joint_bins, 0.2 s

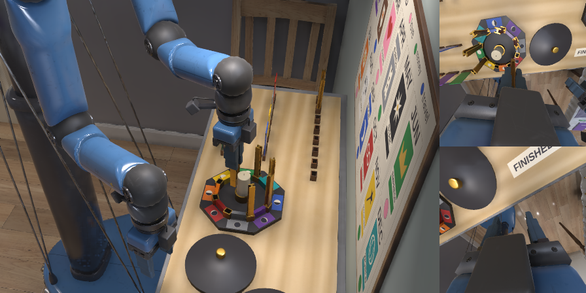R joints 40 -7 118 0 -111 -21, 309 -410 115, 0 0 -100, -34 -94 0, 54. L joints -49 31 81 0 -111 31, 430 -187 199, 2 -2 -100, -31 -95 1, 10. Torso joints 840. Base. Camera 544 -963 989, -13 71 -69, 98 18 0

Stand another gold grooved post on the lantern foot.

128 128 129 128 128 128 147 123 129 99 128 151 121 1 128 128 128 128
